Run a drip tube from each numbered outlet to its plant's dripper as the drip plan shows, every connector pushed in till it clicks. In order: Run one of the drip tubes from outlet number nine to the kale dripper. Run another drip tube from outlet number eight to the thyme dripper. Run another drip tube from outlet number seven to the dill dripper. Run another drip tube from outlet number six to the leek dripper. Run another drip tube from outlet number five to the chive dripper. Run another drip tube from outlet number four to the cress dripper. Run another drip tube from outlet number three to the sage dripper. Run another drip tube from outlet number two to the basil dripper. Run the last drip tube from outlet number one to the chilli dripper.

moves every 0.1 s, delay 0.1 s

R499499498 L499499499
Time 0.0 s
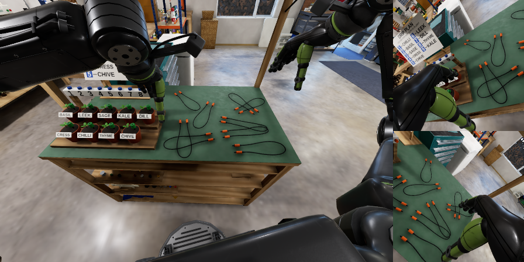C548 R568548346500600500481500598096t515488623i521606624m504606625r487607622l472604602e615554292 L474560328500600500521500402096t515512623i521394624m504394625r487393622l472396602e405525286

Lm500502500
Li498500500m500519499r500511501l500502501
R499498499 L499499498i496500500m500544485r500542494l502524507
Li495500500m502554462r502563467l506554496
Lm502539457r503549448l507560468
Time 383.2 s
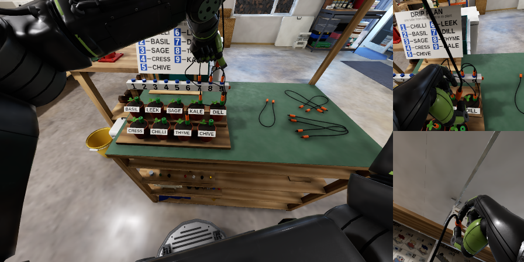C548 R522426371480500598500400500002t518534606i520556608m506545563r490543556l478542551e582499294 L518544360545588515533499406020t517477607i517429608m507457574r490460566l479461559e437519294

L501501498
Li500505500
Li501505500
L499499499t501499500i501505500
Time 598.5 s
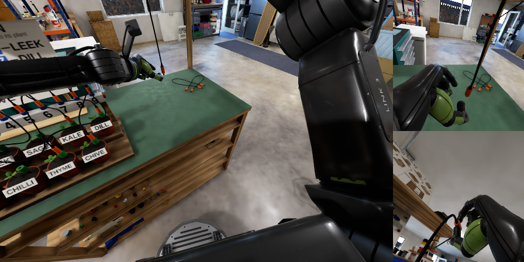C548 R481441389480500598500400500002t519533607i520556608m506544563r490543556l478542551e545509310 L466557375555564553558515420020t517478607i517429608m507456574r490460566l478461559e398526280

L511498506
L506499502
L501499499500500500500
hold
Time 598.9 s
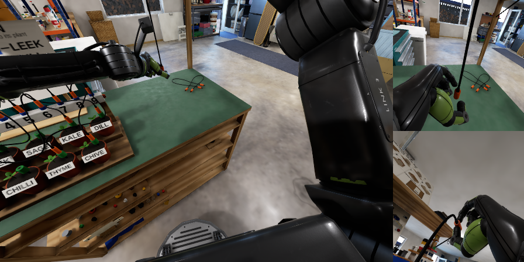C548 R481441389480500598500400500002t519533607i520556608m506545563r490543556l478542551e545509310 L469557377554565553559516421020t517478607i517429608m507456574r490460566l478461559e400526282

L500498499
Lt501495500i501505500
L501498498
L501497497i501505500
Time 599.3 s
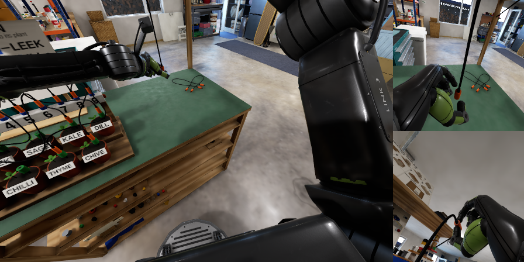C548 R481441389480500598500400500002t519533607i520556608m506544563r490543556l478542551e545509310 L469556377554565553559516420019t517477607i517430608m507456574r490460566l478461559e400526282

Li500505500
Lt500498499i500505500
Lt500498499i500505500
L500499499t500497500i501505500
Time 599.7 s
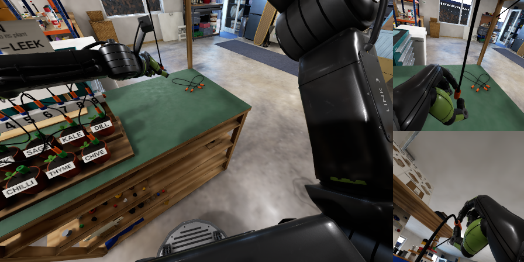C548 R481441389480500598500400500002t519533607i520556608m506544563r490543556l478542551e545509310 L469556377554565553559516420011t518472607i518437608m507456574r490460566l478461559e400525281

Lt500496500i501505500
Lt500496500i501505500
Lt500496500i500505500
Lt500500499i500501499
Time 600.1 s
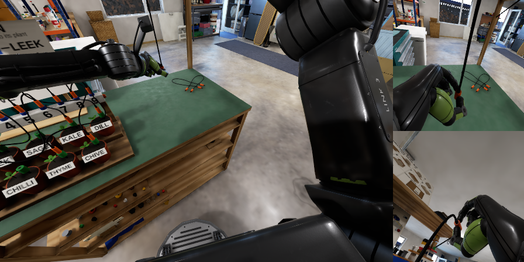C548 R481441389480500598500400500002t519533607i520556608m506544563r490543556l478542551e545509310 L469556377554565553559516420004t517468607i519443608m507456574r490460566l478461559e400525281

Lt501497498i501504497m500500499r500500498l501500499
Lt501494496i501506495m500500497r500500497l501500497
Lt501493497i501507496r500500497
Lt500493497i501509496m500500497r500500497l501500497
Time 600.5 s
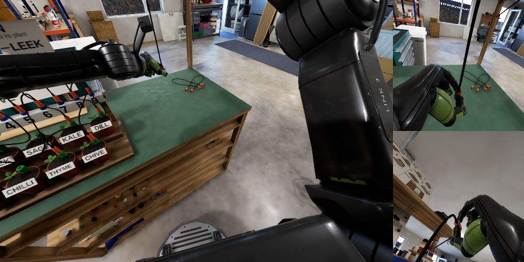C548 R481441389480500598500400500002t519533607i520556608m506544563r490543556l478542551e545509310 L469556377554565553559516420002t518467606i518443608m507456572r490460564l479461557e400525281

Li502509496m500500497r500500497
Lm500500497r500500497l500500498
R501502498 L498498498m500500497r500500497l500500498
R501520498 L484493494499496500500
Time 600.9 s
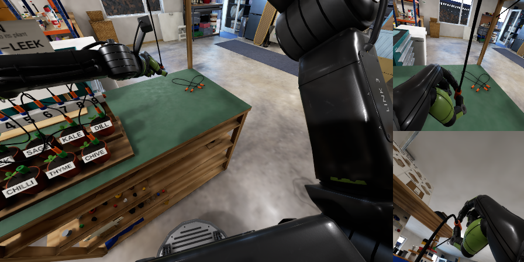C548 R481441389480500598500400500002t519533607i520556608m506545563r490543556l478542551e545509310 L469556377554565553559516420001t518466606i519444608m507456568r490460560l479461554e400525281

R500539498499500501500e520519514 L469487490499493500500m500500497r500499497l500499498e486492483
R495547497495500503500e515520512 L463484488498492499500e483490479
R490545494491500505500e503518510 L462484487498492499500m500500497e483493479
R485541492487499507500e494515507 L461484487498492500500m500499498r500499499l500499499e484496479
